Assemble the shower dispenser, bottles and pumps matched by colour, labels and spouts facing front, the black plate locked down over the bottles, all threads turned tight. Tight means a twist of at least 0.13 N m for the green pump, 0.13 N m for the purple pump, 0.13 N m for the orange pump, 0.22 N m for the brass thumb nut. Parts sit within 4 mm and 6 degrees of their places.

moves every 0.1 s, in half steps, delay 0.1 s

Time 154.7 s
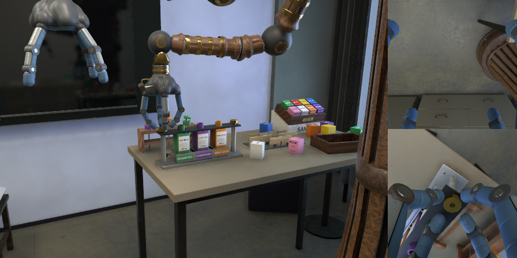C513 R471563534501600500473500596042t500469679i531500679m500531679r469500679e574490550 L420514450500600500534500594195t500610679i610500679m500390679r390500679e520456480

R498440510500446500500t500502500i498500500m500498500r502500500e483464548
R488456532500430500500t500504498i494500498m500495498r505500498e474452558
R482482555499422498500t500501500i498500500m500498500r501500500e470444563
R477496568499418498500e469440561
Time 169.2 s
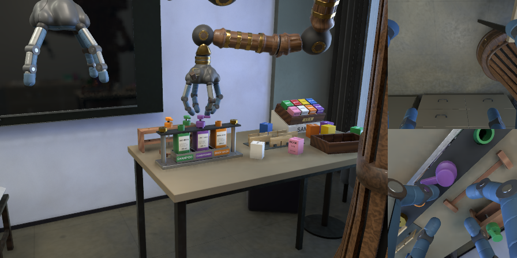C513 R508557561499600500457499590063t500459678i542500679m501542679r458500679e613491557 L421513450500600500534500594195t500610679i610500679m500390679r390500679e519456480

R488502470
R489500481
Rt500498501
R500498496
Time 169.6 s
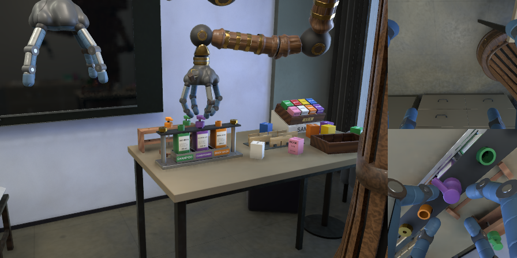C513 R506557555500600500457500590063t500459678i542500679m501542679r458500679e610492555 L420514450500600500534500594195t500610679i610500679m500390679r390500679e519456480

hold
hold
R500498496t500501500
R497498493
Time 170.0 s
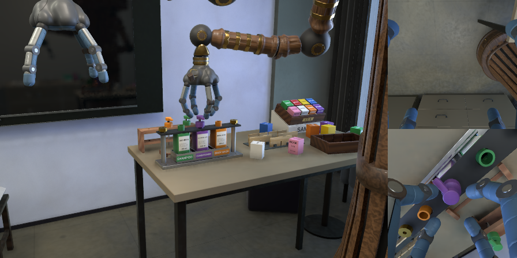C513 R506557554500600500457500590065t500457679i542500679m501542679r458500679e610492555 L420513450500600500534500594195t500610679i610500679m500390679r390500679e520456480

R494498492
R492498493
R492498493
R489498492
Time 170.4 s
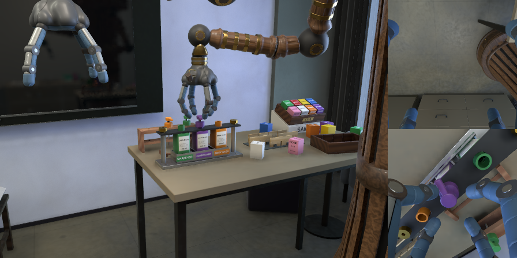C513 R504557553500600500457500590064t500458679i542500679m501542679r458500679e609492555 L420514450500600500534500594195t500610679i610500679m500390679r390500679e520456480

R489498492
R490500494
R491500495t500499499
R489498496e485496509
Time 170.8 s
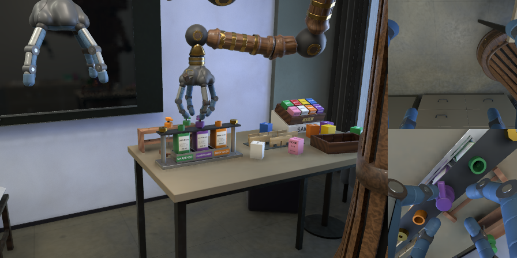C513 R502557552500600500457500590064t500459679i542500679m501542679r458500679e606492555 L420513450500600500534500594195t500610679i610500679m500390679r390500679e520456480

R489498496
R490498498
R490498498
R491498500
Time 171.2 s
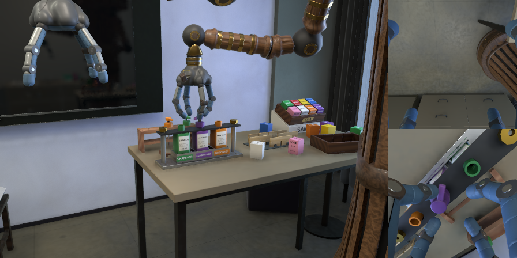C513 R499557552500600500457500590065t500457678i542500679m501542679r458500679e603492556 L420513450500600500534500594195t500610679i610500679m500390679r390500679e520456480

R491498500t500501501
R490498502
R491498504
R491500504t500502500
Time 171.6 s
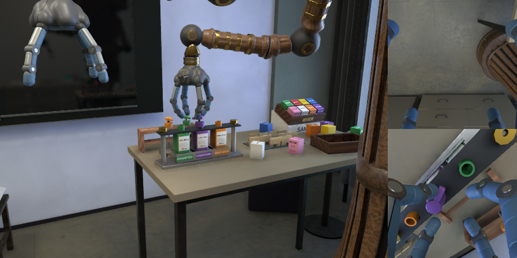C513 R497557553500600500457500590065t500457679i542500679m501542679r458500679e601492556 L420513450500600500534500594195t500610679i610500679m500390679r390500679e520456480

R491500504
R489500505t500503499
R490500507t500504499
R492500506
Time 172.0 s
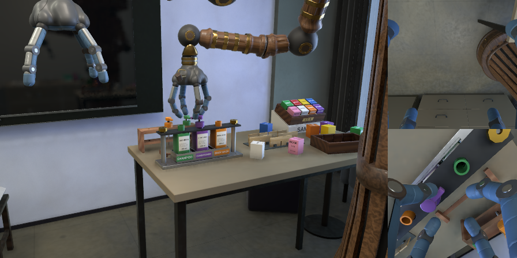C513 R495557555501600500457500590066t500456680i542500679m501542679r458500679e599491557 L420513450500600500534500594195t500610679i610500679m500390679r390500679e520456480

R493500508t500506498
R501500497500500500500
Rt500509497
R500500496t500509497
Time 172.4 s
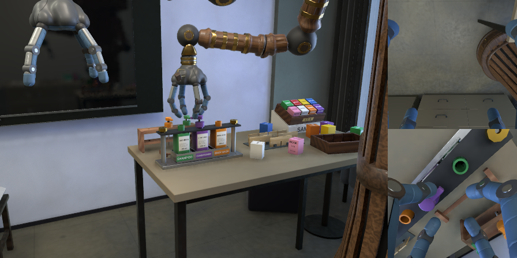C513 R495557555501600499456501590066t500456679i542500679m501542679r458500679e598491557 L420514450500600500534500594195t500610679i610500679m500390679r390500679e519456480

Rt500508497
Rt500508498
Rt500509498
R499498498502502504500
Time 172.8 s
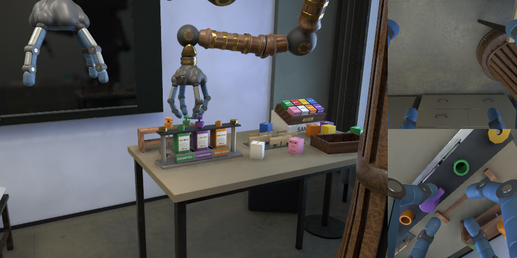C513 R495557554501600499456501590065t500457679i542500679m501542679r458500679e598491557 L420513450500600500534500594195t500610679i610500679m500390679r390500679e519456480

R505492496503504505500
R511484490
R518482487
R518484487503500501500t500498500
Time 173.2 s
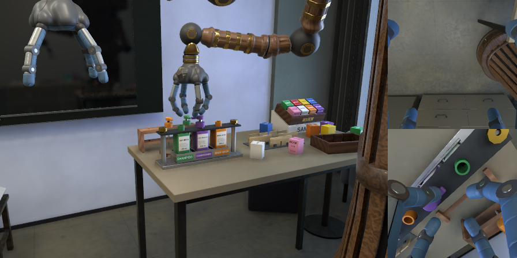C513 R496555553499600500458499591058t500464677i542500679m501542679r458500679e601492556 L420514450500600500534500594195t500610679i610500679m500390679r390500679e519456480

R512490492t500494501
R506496493500500500500
R503498496t500496501
hold
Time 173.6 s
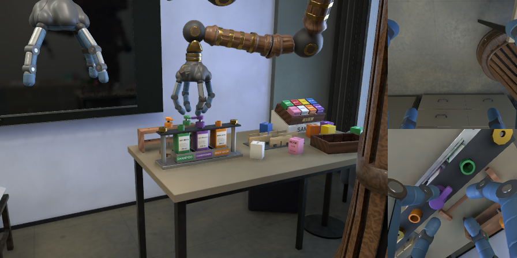C513 R498554552498600501458498591063t500459678i542500679m501542679r458500679e603492555 L420513450500600500534500594195t500610679i610500679m500390679r390500679e520456480

hold
R494498507
R487498519
R477500535499500498500
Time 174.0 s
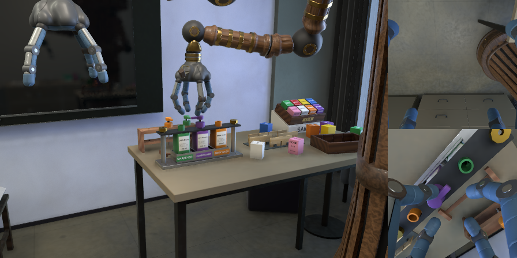C513 R497554554499600501458499591064t500458679i542500679m501542679r458500679e603492555 L420513450500600500534500594195t500610679i610500679m500390679r390500679e520456480

R472504544
R481512529e474484521
R493518508
R500512491
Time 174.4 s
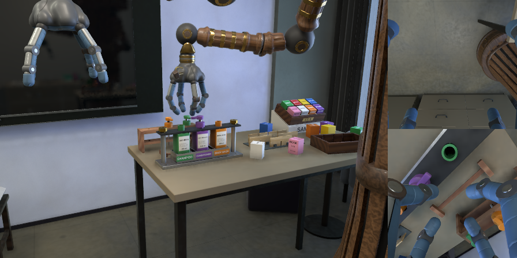C513 R493556561500600500458500591064t500458679i542500679m501542679r458500679e597489560 L420514450500600500534500594195t500610679i610500679m500390679r390500679e520456480

R502504481
R503498479
R506498480
R510498475
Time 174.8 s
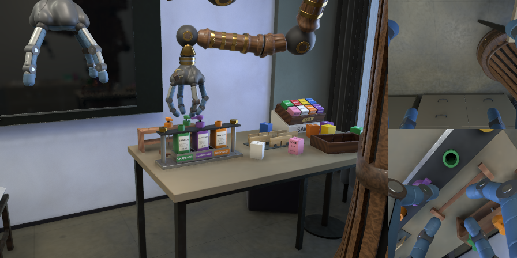C513 R493557558499600501458499591062t500460678i542500679m501542679r458500679e598490558 L420513450500600500534500594195t500610679i610500679m500390679r390500679e520456480

R519498471
R543500469499498498500t500494502
R561500476t500492503e549510486
R564498505t500494502e555500499
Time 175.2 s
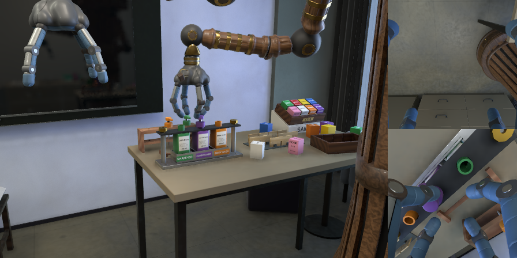C513 R499557553500600500457500590063t500460678i542500679m501542679r458500679e602492555 L420514450500600500534500594195t500610679i610500679m500390679r390500679e520456480

R555496536t500496502e544492513
R525498559e514486524
R491498566e482484528
R459498548t500502499e451484527
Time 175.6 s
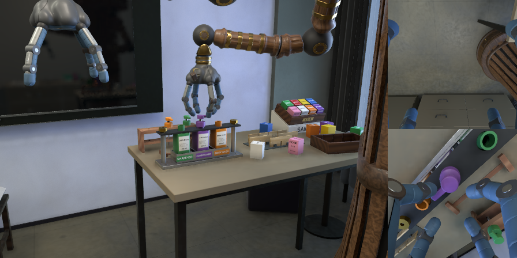C513 R507557562500600500457500590068t500454680i542500679m501542679r458500679e612491556 L421513450500600500534500594195t500610679i610500679m500390679r390500679e520456480

R438498523t500503499e434484524
R436496486t500504499e435490513
R450496455t500503499e448498498
R481496436t500502499e476510482
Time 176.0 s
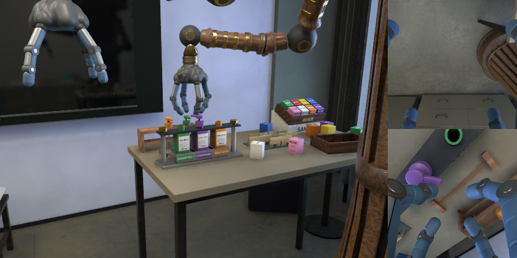C513 R495557565501600500457501590065t500458679i542500679m501542679r458500679e600488561 L420514450500600500534500594195t500610679i610500679m500390679r390500679e519456480

R512496430e505518473
R541496446e536520472
R562496471e555514481
R565498507t500499500e557502495
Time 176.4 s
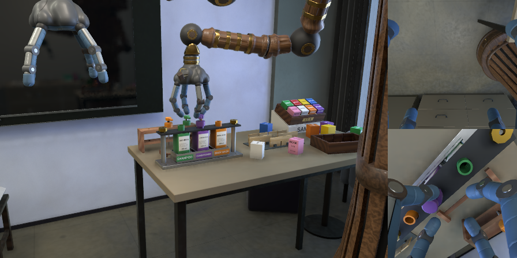C513 R499556553500600501457499590063t500460678i542500679m501542679r458500679e602492556 L420513450500600500534500594195t500610679i610500679m500390679r390500679e520456480

R555500538e546492509
R525498559e517486523
R495498564t500499500e485484529
R460498547e454484528
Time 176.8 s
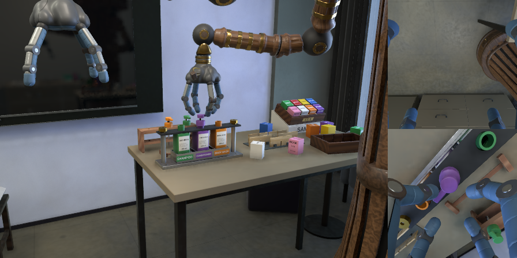C513 R507556562499600500457500590064t500458679i542500679m501542679r458500679e612491557 L421513450500600500534500594195t500610679i610500679m500390679r390500679e520456480

R439496524e434484524
R437496488t500501500e435490513
R449496458e446498499
R477496438e474510483
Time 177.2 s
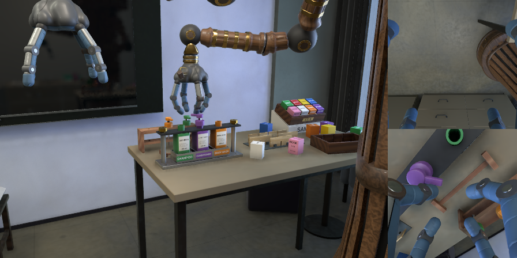C513 R495556565501600500457501590064t500458679i542500679m501542679r458500679e601488562 L420514450500600500534500594195t500610679i610500679m500390679r390500679e519456480

R510496431t500500501e503518474
R540498444e534520473
R560498467e552514480
R556498492
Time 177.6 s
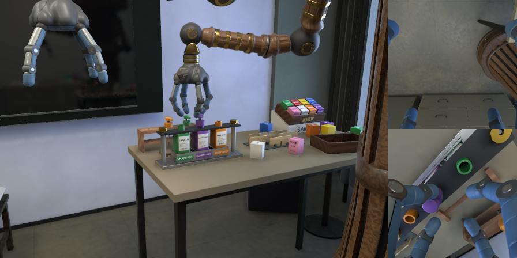C513 R498556553500600500457499590064t500458679i542500679m501542679r458500679e601491557 L420513450500600500534500594195t500610679i610500679m500390679r390500679e520456480

R541500512t500500499
R523500516
R514500511
hold
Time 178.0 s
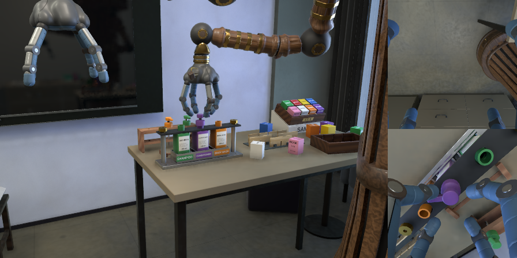C513 R506556555500600500457500590064t500458678i542500679m501542679r458500679e611492555 L420514450500600500534500594195t500610679i610500679m500390679r390500679e519456480

R504496498
R500486496
R500478491
R502480481
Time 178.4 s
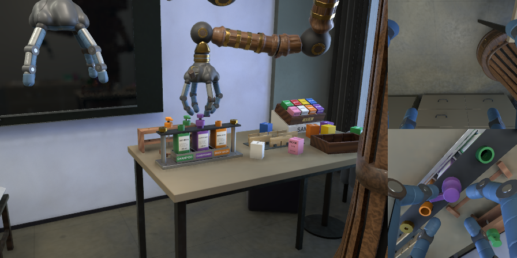C513 R506554555500600500457500590064t500458678i542500679m501542679r458500679e611492556 L420513450500600500534500594195t500610679i610500679m500390679r390500679e519456480

R506488475
R505494482
R503496492
hold
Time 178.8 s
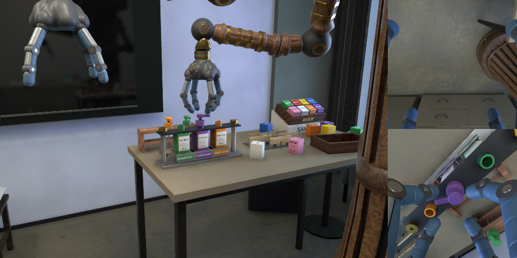C513 R507552552500600500457500590064t500458678i542500679m501542679r458500679e611492555 L420513450500600500534500594195t500610679i610500679m500390679r390500679e519456480

hold
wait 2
R501498511
R501500526
R501500548
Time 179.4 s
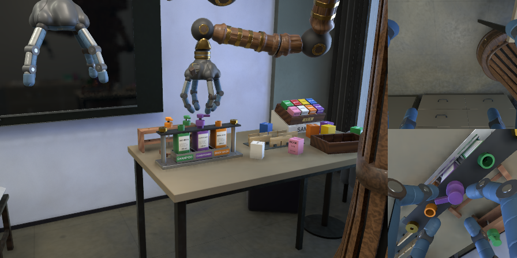C513 R507552553500600500457500590064t500458678i542500679m501542679r458500679e611492555 L420513450500600500534500594195t500610679i610500679m500390679r390500679e520456480

R499504560e497484526
R500514542e496488520
R501520513
R507512486
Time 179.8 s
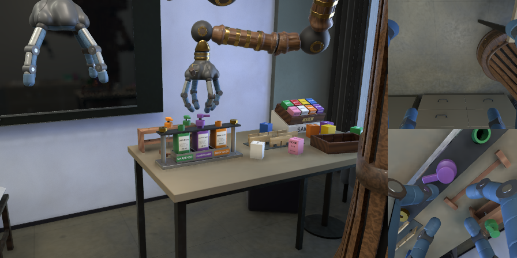C513 R507554564500600500457500590064t500458678i542500679m501542679r458500679e611490559 L420514450500600500534500594195t500610679i610500679m500390679r390500679e520456480

R510502469
R506498462
R497498461
R493500470
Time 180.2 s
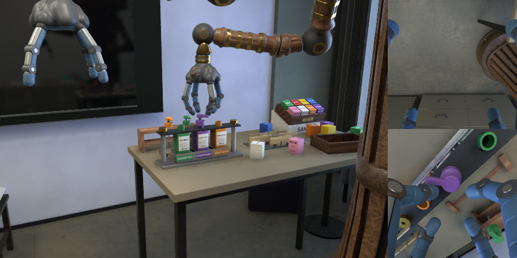C513 R508556559500600500457500590064t500458678i542500679m501542679r458500679e612491557 L420513450500600500534500594195t500610679i610500679m500390679r390500679e519456480

R491500482
R492498488
R490498487
R482498484
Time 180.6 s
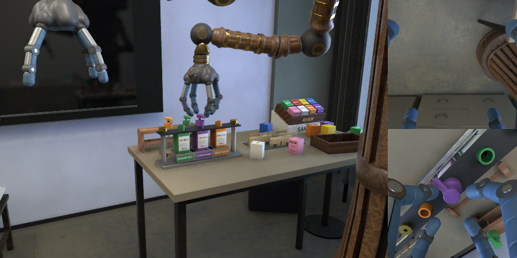C513 R506556555500600500457500590064t500458678i542500679m501542679r458500679e610492555 L420514450500600500534500594195t500610679i610500679m500390679r390500679e519456480

R470498483
R454498495e450494510
R444500513t500500501e442486518
R456500538e455482526
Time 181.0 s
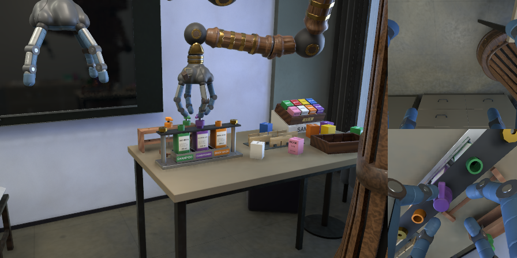C513 R499556553500600500457500590064t500458678i542500679m501542679r458500679e603492555 L420513450500600500534500594195t500610679i610500679m500390679r390500679e520456480

R480498556e478482528
R512498558e509488520
R539498550e534494511
R559498523t500501499e551504496
